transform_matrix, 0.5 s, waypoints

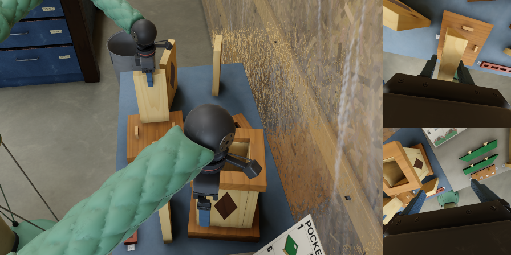R 871 -171 511, 0 0 -100, 0 -100 0, 110. L 591 482 273, 0 0 -100, 23 -97 0, 48. Camera 901 -590 1175, -10 67 -73, 99 12 -2
right matrix: 1.000 -0.001 -0.002 0.871 -0.001 -1.000 -0.002 -0.171 -0.002 0.002 -1.000 0.511; gripper: 0.110
left matrix: 0.974 0.227 -0.001 0.591 0.227 -0.974 0.003 0.482 0.000 -0.003 -1.000 0.273; gripper: 0.048

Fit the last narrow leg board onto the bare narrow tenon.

right matrix: 1.000 -0.001 -0.002 0.871 -0.001 -1.000 -0.002 -0.171 -0.002 0.002 -1.000 0.512
left matrix: 0.974 0.227 -0.003 0.596 0.227 -0.974 0.004 0.488 -0.002 -0.005 -1.000 0.331
